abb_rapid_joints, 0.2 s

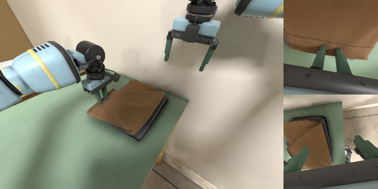R joints 160 34 -103 82 -67 96 -94, 572 -208 238, 11 1 -99, -62 -78 -8, 110. L joints 129 16 -88 66 -91 95 -78, 639 109 53, 3 4 -100, -79 61 0, 24. Torso joints 274. Base. Head -9 39. Camera 238 -13 386, 77 -12 -63, -15 -99 0
T_ROB_R: MoveAbsJ [160.0,34.0,-102.6,82.4,-66.9,96.4,-94.3], vmax, fine, tool0;
T_ROB_R: g_MoveTo 110.0;
T_ROB_L: MoveAbsJ [129.3,16.1,-87.8,65.9,-90.7,95.2,-78.0], vmax, fine, tool0;
T_ROB_L: g_MoveTo 24.2;
Set_torso [274.2];
Set_base [0.0,0.0,0.0];
Set_head [-8.6,39.0];

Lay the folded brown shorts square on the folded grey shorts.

T_ROB_L: MoveAbsJ [129.6,16.1,-87.7,66.0,-90.7,95.5,-77.9], vmax, fine, tool0;
Set_base [-0.2,0.0,0.0];
Set_head [-8.6,39.1];
